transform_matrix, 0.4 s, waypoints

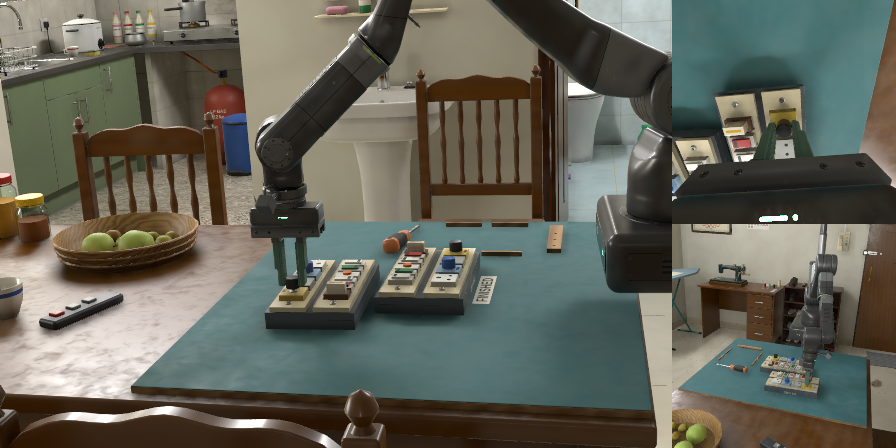R 656 56 81, 0 0 -100, 100 -1 0, 21. Base. Camera 270 1503 573, 20 -94 -26, -98 -19 -7
matrix: 0.011 1.000 -0.004 0.656 1.000 -0.011 0.002 0.056 0.002 -0.004 -1.000 0.081; gripper: 0.021
base: 0.000 0.000 0.000

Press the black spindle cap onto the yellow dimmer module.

matrix: 0.011 1.000 -0.004 0.655 1.000 -0.011 0.004 0.056 0.004 -0.004 -1.000 0.065; gripper: 0.000
